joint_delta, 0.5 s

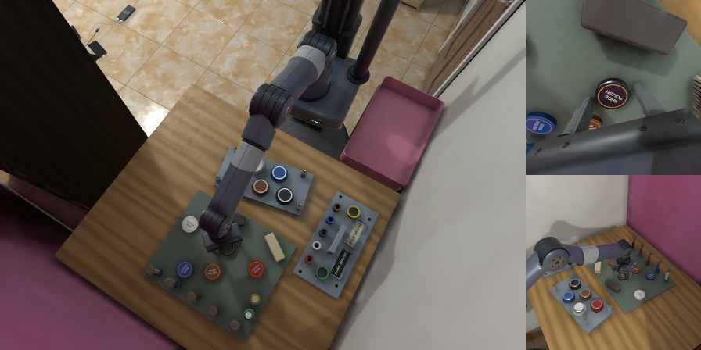R joints 2 71 36 8 66 -50, 737 8 23, 13 13 -98, -71 70 0, 68. Torso joints 472. Base. Camera 824 168 1116, -31 -14 -94, -44 90 1

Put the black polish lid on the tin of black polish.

R500497501499503501477 B500500500
